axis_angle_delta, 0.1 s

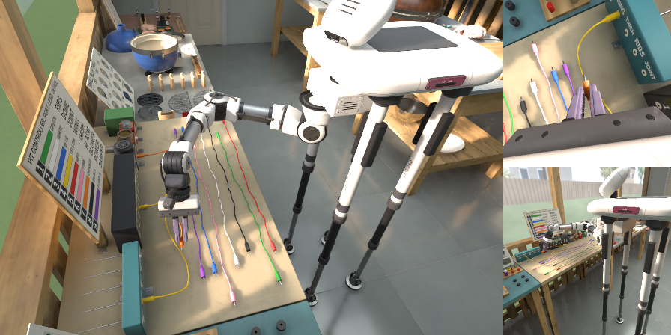R 761 265 90, 8 49 -87, 99 -16 0, 11. Base. Camera 766 849 882, -25 -70 -67, -96 29 5

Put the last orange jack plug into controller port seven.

position: 0.8 -2.9 1.0; rotation: 0.00 0.01 -1.00 9.6; gripper: 0.0
base: 0.0 0.0 0.0
